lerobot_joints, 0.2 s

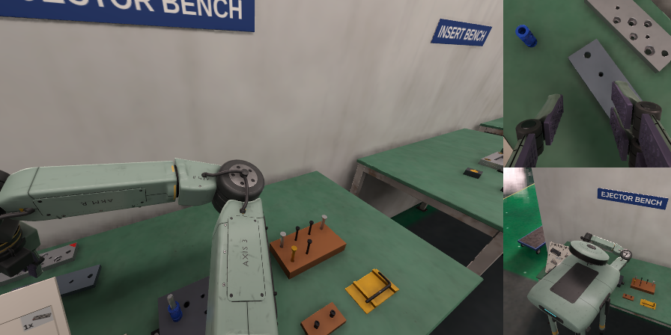R joints 19 105 -70 117 -85 79 41, 576 367 122, 22 41 -89, 87 -49 -1, 45. Torso joints 590. Base. Camera 243 -25 496, 84 -24 -49, -27 -96 0
{"j1.pos": 19.3, "j2.pos": 104.8, "j3.pos": -70.0, "j4.pos": 116.5, "j5.pos": -85.2, "j6.pos": 79.4, "j7.pos": 41.2, "grip.pos": 37, "t1.pos": 590.1, "forward.pos": 0.0, "left.pos": 0.0, "turn_left.pos": 0.0}

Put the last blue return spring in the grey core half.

{"j1.pos": 11.6, "j2.pos": 103.6, "j3.pos": -74.1, "j4.pos": 112.4, "j5.pos": -88.3, "j6.pos": 75.7, "j7.pos": 37.3, "grip.pos": 37, "t1.pos": 590.1, "forward.pos": -0.3, "left.pos": 0.0, "turn_left.pos": 0.0}
